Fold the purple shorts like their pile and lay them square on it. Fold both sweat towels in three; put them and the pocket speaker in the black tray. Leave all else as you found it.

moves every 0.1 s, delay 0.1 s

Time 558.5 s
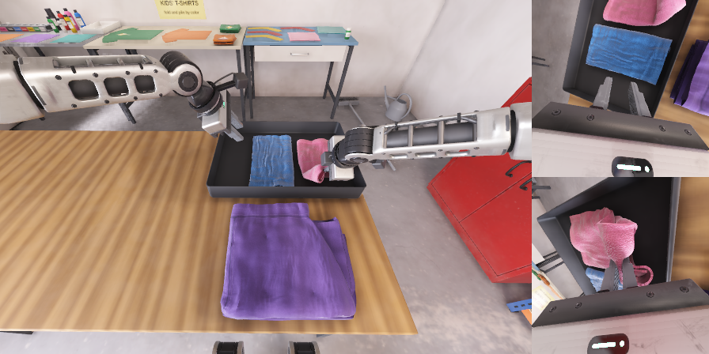C548 R546610364500584554500554416008e597529297 L480582370538585537508537408030e406525301 E500548

R499487506503500500500
R500486507503500500500
R500486508503500500500
R499485508504500500500
R499485508504500500500
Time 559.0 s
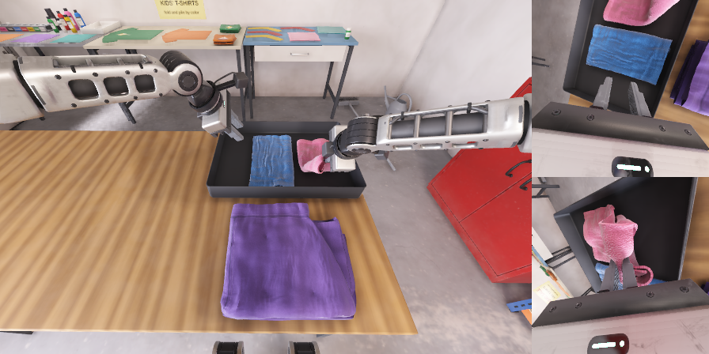C548 R546603368500581559500559419008e598527297 L480582370538585537508537408030e406525301 E500548

R500484508504500499500
R500484509504500499500
R499484510505500500500
R498484512505500500500
R499483512505500500500
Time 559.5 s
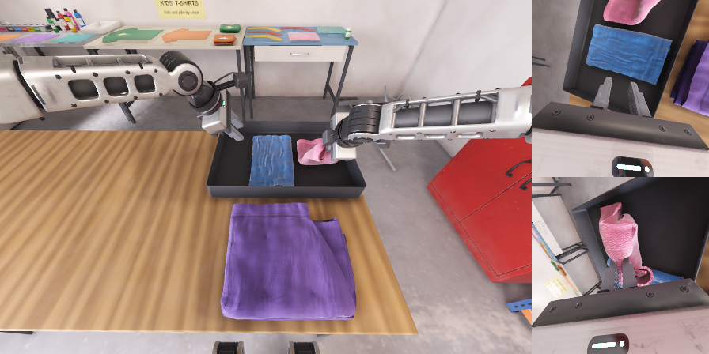C548 R545595372500576565500565424008e598524297 L480582370538585537508537408030e406525301 E500548

R498483512505500500500
R499484513505500500500e498493501
R498483514505500500500
R498483514505500500500
R498484513505500500500
